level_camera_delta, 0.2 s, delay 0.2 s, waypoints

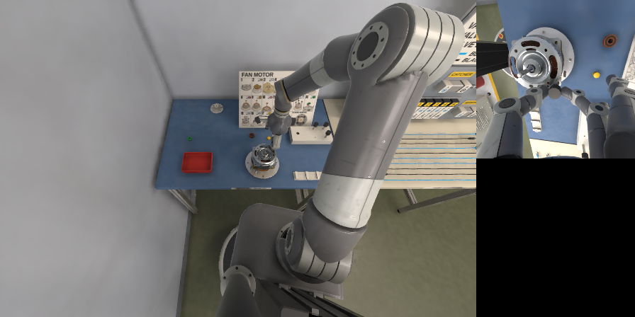R 170 737 480, -1 99 -14, 8 14 99, 21, tips 0 -25 176, 30 100 174, 0 19 177, -30 100 174. Base. Camera 873, 0 88 47, 100 0 0

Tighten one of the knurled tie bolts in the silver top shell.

R502500498500601501486t500505498i500500499m500494498r500500500 B500500500
